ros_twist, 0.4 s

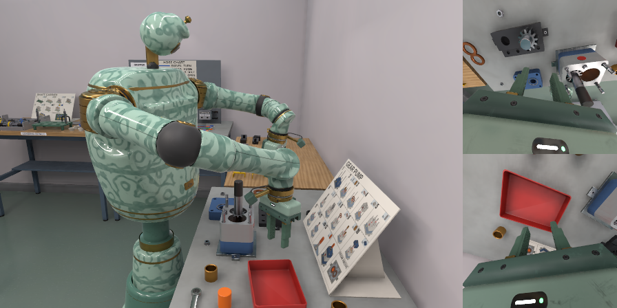R 482 -121 154, 0 0 -100, -84 54 0, 42. L 366 205 223, -17 2 -99, -9 -100 0, 44. Base. Camera 657 -895 621, -36 89 -28, 93 37 0

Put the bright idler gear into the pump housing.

right_twist: {linear: {x: -0.001, y: -0.001, z: -0.001}, angular: {x: 0.00, y: 0.00, z: -0.01}}
right_gripper: {position: 0.042}
left_twist: {linear: {x: 0.048, y: 0.090, z: -0.122}, angular: {x: 0.01, y: 0.09, z: -0.27}}
left_gripper: {position: 0.044}
cmd_vel: {linear: {x: 0.000, y: 0.000}, angular: {z: 0.000}}
